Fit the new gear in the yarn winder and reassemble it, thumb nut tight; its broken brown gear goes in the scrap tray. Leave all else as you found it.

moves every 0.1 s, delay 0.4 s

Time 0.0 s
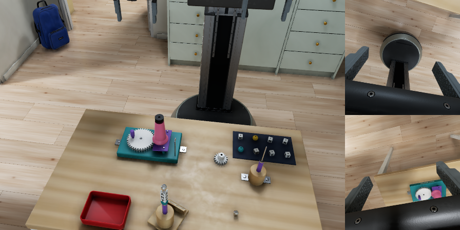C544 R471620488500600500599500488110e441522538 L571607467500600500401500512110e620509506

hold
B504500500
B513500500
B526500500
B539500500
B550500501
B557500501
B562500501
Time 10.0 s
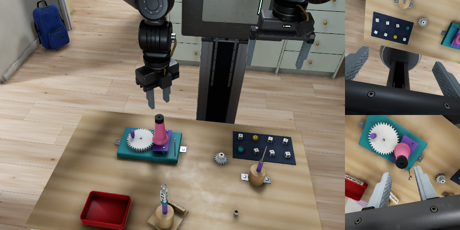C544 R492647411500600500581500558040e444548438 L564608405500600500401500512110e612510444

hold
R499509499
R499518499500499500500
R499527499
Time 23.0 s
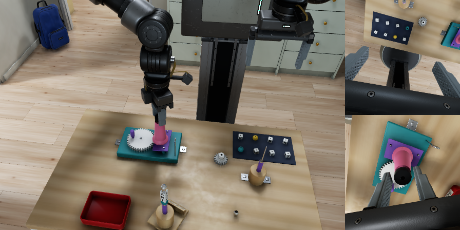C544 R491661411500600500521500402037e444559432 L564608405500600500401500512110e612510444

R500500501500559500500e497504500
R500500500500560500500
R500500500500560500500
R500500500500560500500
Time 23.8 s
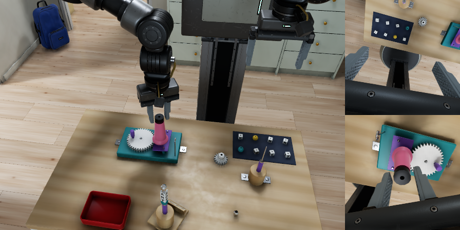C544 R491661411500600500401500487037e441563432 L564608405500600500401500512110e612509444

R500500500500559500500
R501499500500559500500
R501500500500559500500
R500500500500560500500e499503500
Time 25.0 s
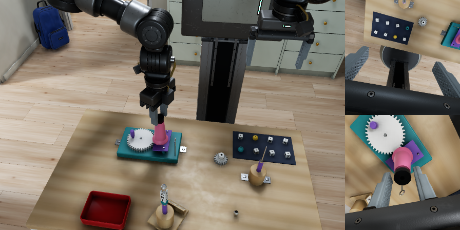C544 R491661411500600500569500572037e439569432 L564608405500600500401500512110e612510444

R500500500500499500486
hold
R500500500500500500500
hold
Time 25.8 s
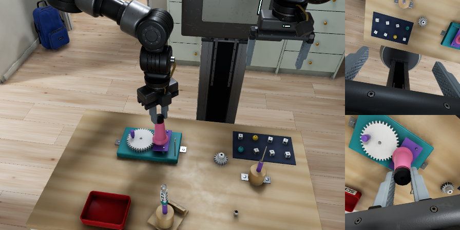C544 R491661411500600500581500559026e439569432 L564608405500600500401500512110e612510444

R500500500500443500500
R500500500500441500500
R500500500500441500500
R500500501500441500500e504494500
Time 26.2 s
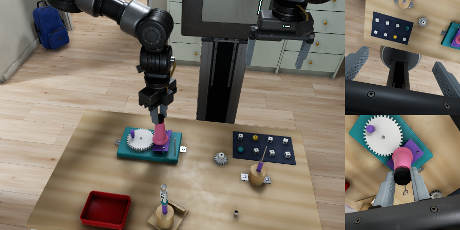C544 R491661411500600500549500587026e439568432 L564607405500600500401500512110e612510444

R500500501500440501500
R500500501500441501500
R500500501500440500500
R500500501500441500500e503494500
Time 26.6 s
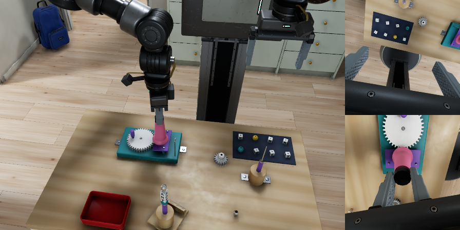C544 R491661411500600500468500595026e440566432 L564608405500600500401500512110e612510444

R500500501500441500500
R500500501500441501500
R500500501500440501500
R500500501500441500500e503493501
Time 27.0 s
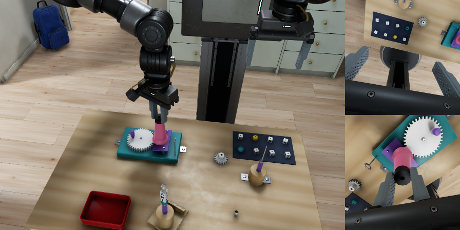C544 R491661411500600500409500541026e441565432 L564608405500600500401500512110e612509444

R500500501500440500500
R500500501500440501500
R500500501500440500500
R500500501500441500500e503494500
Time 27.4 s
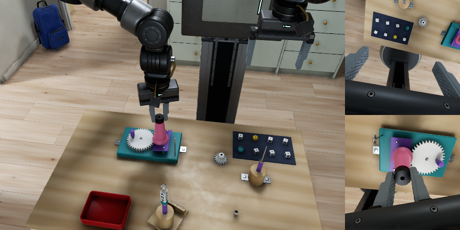C544 R491661411500600500408500460026e442562432 L564608405500600500401500512110e612509444

R499500501500441500500
R499500501500440501500
R499500501500440501500
R499500500500441500500e504493501
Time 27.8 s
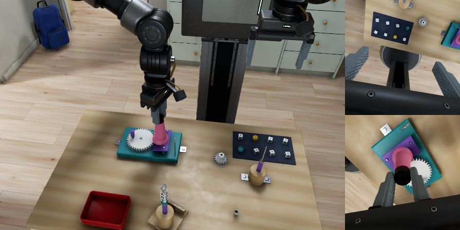C544 R491661411500600500467500405026e443560432 L564608405500600500401500512110e612509444

R500500500500442500500
R500500500500445501500
R500500500500452500500
R500500500500471500500
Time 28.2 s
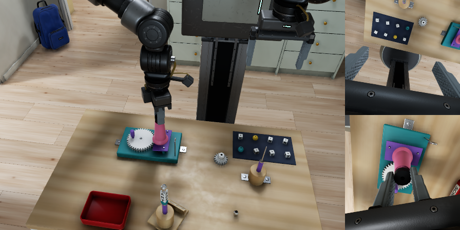C544 R491661411500600500548500412026e444558432 L564608405500600500401500512110e612509444

R500500500500488500511
hold
hold
hold
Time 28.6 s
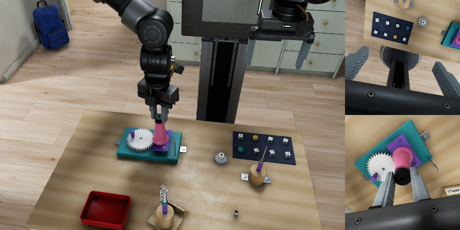C544 R491661411500600500591500458026e445557432 L564608405500600500401500512110e612510444

R500500500499503500500
R500499500500518500500
R500499501500536500500e499501500
R500500500500550500500
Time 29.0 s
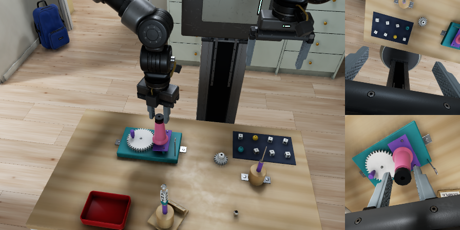C544 R491661411500600500592500460037e445557432 L564608405500600500401500512110e612510444

R500500500500556500500
R500500500500558500500e497504500
R500500500499560500500
R500500500500559500500
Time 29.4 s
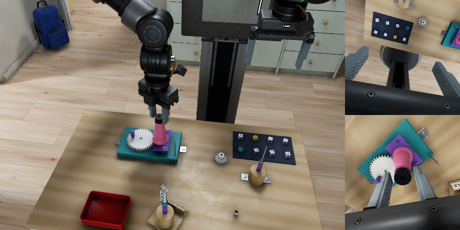C544 R491661411500600500566500425037e445558432 L564607405500600500401500512110e612509444

R500500500500560500500
R500500500500559500500e498503500
R500500500500559500500
R500500501500559500500
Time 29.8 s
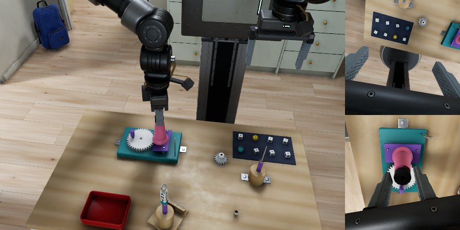C544 R491661411500600500490500401037e443560432 L564608405500600500401500512110e612510444

R500500501500559500500e498504500
R500500500500560500500
R500499500499559500500
R500500500500559500500
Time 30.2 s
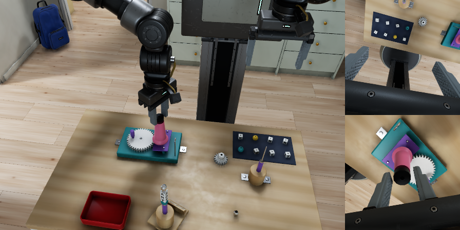C544 R491661411500600500420500440037e442562432 L564608405500600500401500512110e612510444

R500500500500559500500e500503499
R500500500500559500500
R501500500500560500500
R501500501500559500500
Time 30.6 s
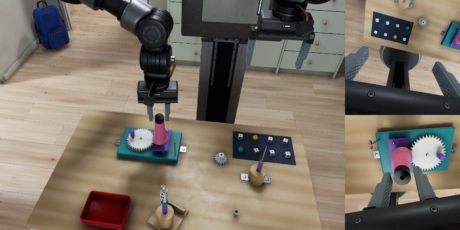C544 R491661411500600500402500519037e441564432 L564608405500600500401500512110e612510444

R500500500500560500500e499503500
R499500500500559500500
R500500500500559500500
R500500500500560500500
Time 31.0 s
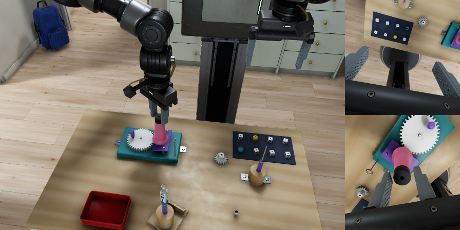C544 R491661411500600500448500585037e440566432 L564608405500600500401500512110e612510444

R500500500500559500500e500504499
R500500500500555500500
R500500500500547500500
R500500500500530500500
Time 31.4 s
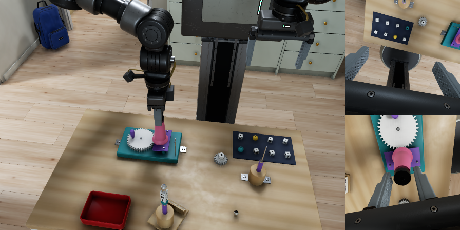C544 R491661411500600500527500596037e440568432 L564608405500600500401500512110e612510444

hold
R500500500500502500500
hold
hold
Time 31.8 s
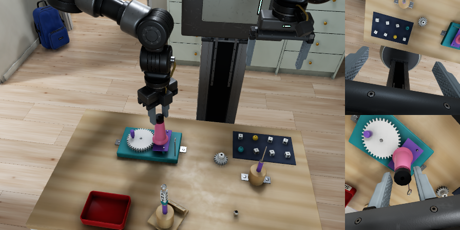C544 R491661411500600500579500561037e439569432 L564608405500600500401500512110e612510444

R501499500500500500486
hold
hold
hold
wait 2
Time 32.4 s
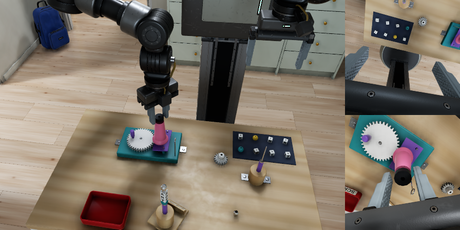C544 R491661411500600500581500559037e439569432 L564608405500600500401500512110e612510444

R500500501500490500495
R500500501500472500500e500495501
R500500501500456500500
R500500501500447500500
R500500501500442500500e500495501
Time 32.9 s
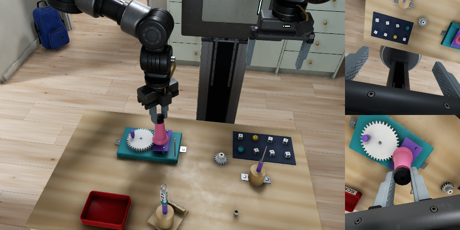C544 R491661411500600500580500560026e439569432 L564608405500600500401500512110e612510444

R500500501500441500500
R500500501500440500500
R500500501501440500500e502495500
R500500501501441500500
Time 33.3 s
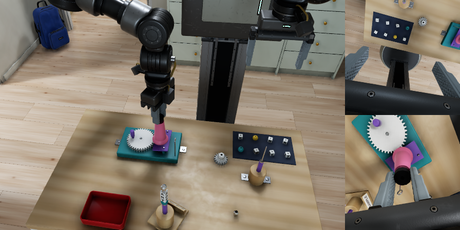C544 R491661411500600500530500595026e440567432 L564608405500600500401500512110e612510444

R500500501500441500500
R500500501500440500500e504495500
R500500501500440501500
R500500501500440501500
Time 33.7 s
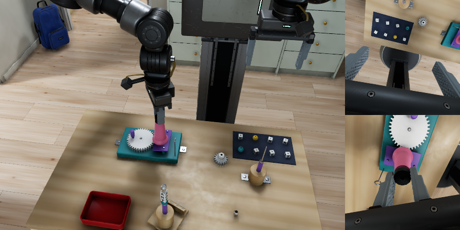C544 R491661411500600500450500587026e440565432 L564608405500600500401500512110e612509444

R500500501500441501500
R500500501501440501500e505494499
R500500501500440501500
R500500501500440500500
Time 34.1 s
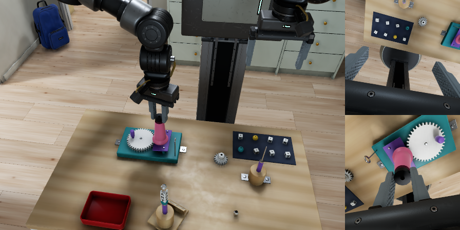C544 R491661411500600500402500521026e441563432 L564608405500600500401500512110e612509444

R499500501500441500500e503493501
R499500501500441501500
R499500501500441501500
R499500501500441501500
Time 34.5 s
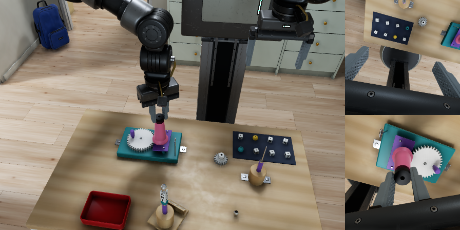C544 R491661411500600500419500442026e442562432 L564608405500600500401500512110e612510444

R500500501500440500500
R500500501500441500500e505494500
R500500500500441501500
R500500500500443500500
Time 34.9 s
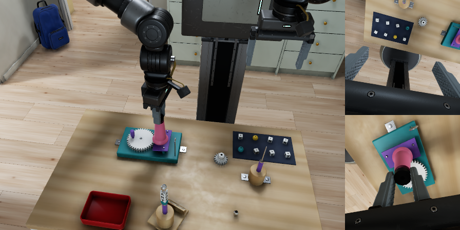C544 R491661411500600500488500401026e443559432 L564608405500600500401500512110e612510444

R500500500500448500500
R499500501500461500500
R499500501500480500500
R499500501500494500511
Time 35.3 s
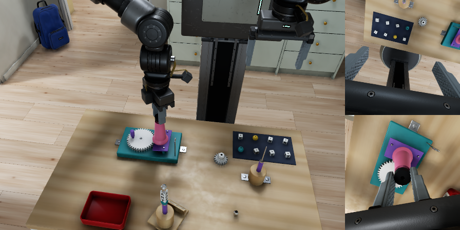C544 R491661411500600500565500424026e445557433 L564608405500600500401500512110e612510444

hold
hold
R500500500
R501500499500510500500e502498499
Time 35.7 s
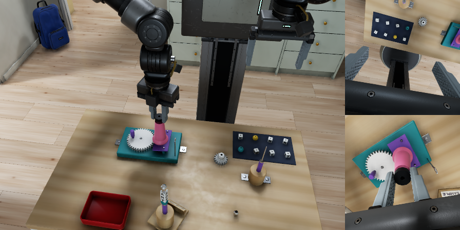C544 R491661411500600500592500460026e445557433 L564608405500600500401500512110e612510444

R501500499500527500500
R500500500500543500500
R500500501500552500500
R500500500500557500500e498503500
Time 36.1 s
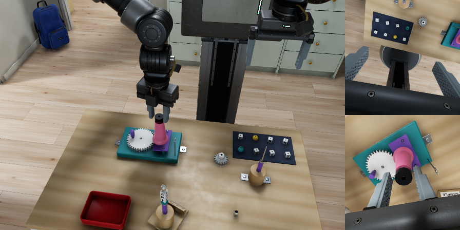C544 R491661411500600500591500459037e445557433 L564607405500600500401500512110e612510444

R500500500499559500500
R500500500500559500500
R501499500500558500500
R500500500500558500500e498504500
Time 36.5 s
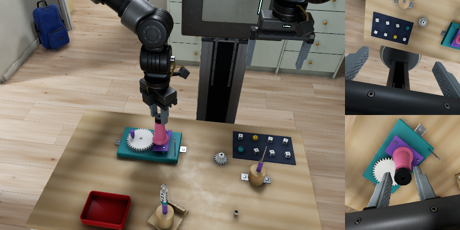C544 R491661411500600500552500415037e444558432 L564608405500600500401500512110e612509444

R500500500499557500500
R500500500500558500500
R500499500500558500500
R500500500500559500500e500503499
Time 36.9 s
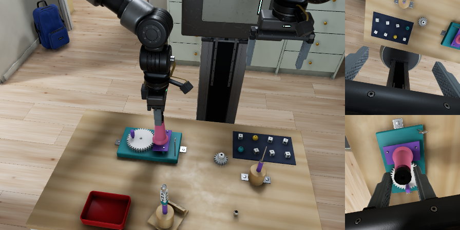C544 R491661411500600500473500404037e443560432 L564608405500600500401500512110e612510444

R500500500500559500500
R500500500500558500500
R500500501500557500500
R500500501500558500500e499503500
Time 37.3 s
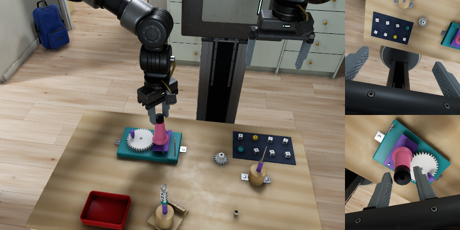C544 R491661411500600500412500453037e442562432 L564607405500600500401500512110e612510444

R500500500500558500500
R501500500500558500500
R501500500500558500500
R500500500500558500500e498502500
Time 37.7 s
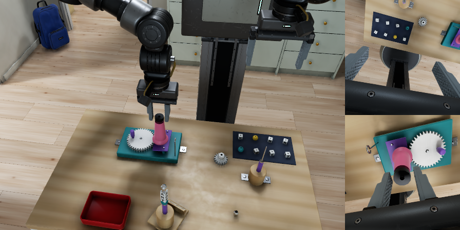C544 R491661411500600500405500532037e441564432 L564608405500600500401500512110e612510444

R500500500500558500500
R500500500500556500500
R500500501500551500500
R500499500500539500500
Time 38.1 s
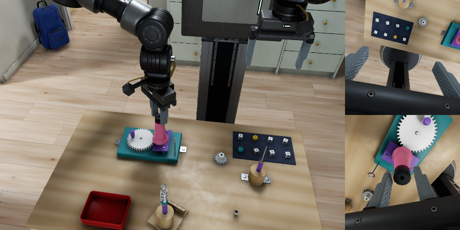C544 R491661411500600500458500591037e440566432 L564608405500600500401500512110e612510444

R500500500500520500500
R500500500
hold
hold
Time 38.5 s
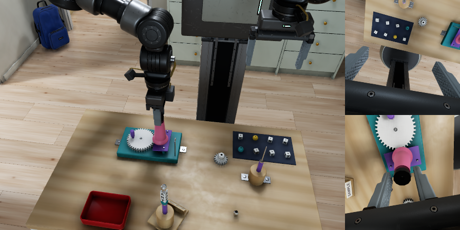C544 R491661411500600500531500595037e439568432 L564608405500600500401500512110e612510444

R500500500500500500486
hold
hold
hold
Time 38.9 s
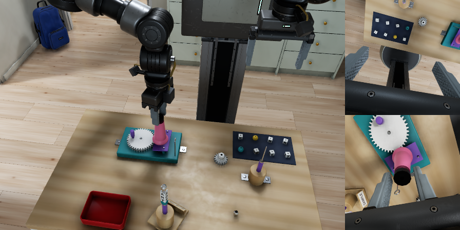C544 R491661411500600500540500592037e439568432 L564608405500600500401500512110e612510444

R500500500500490500500e502496500
R500500500500473500495
R500500500500456500500
R500500501500448500500
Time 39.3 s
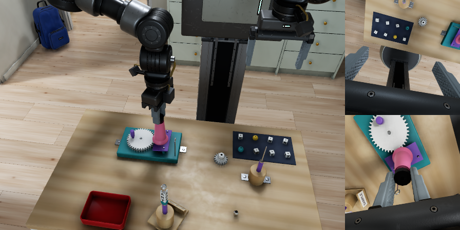C544 R491661411500600500540500591026e439568432 L564608405500600500401500512110e612510444

R500500501500444500500e503495500
R500500501500442500500
R500500501500441500500
R500500501500442500500e504494500
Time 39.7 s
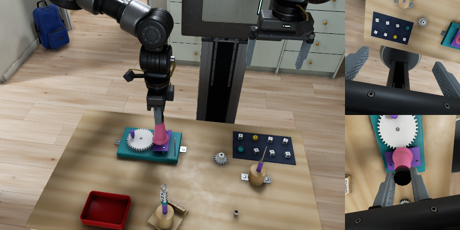C544 R491661411500600500489500599026e440567432 L564608405500600500401500512110e612510444

R500500501500442500500
R500500501500442500500
R500500501500442500500
R500500501500441500500e503494500
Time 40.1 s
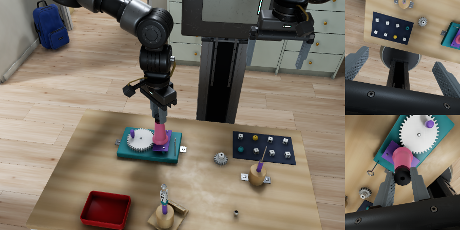C544 R491661411500600500421500561026e441565432 L564608405500600500401500512110e612509444

R500500501500442500500
R500500501500442500500
R500500501500442500500
R500500501500442500500e503494501
